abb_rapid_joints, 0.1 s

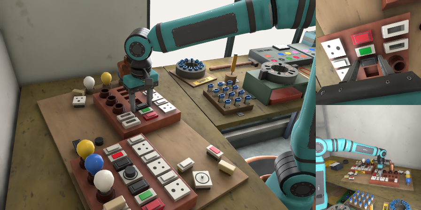R joints 25 2 108 0 70 47, 602 -250 66, 0 0 -100, 95 31 0, 55. Base. Camera 747 477 568, -23 -80 -56, -97 26 3
MoveAbsJ [24.9,1.6,108.0,0.2,70.3,47.2], vmax, fine, tool0;
g_MoveTo 54.7;
Set_base [0.0,0.0,0.0];

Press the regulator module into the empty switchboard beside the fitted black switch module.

MoveAbsJ [24.9,1.6,107.9,0.2,70.4,47.2], vmax, fine, tool0;
g_MoveTo 61.7;
Set_base [-0.1,-0.2,0.0];
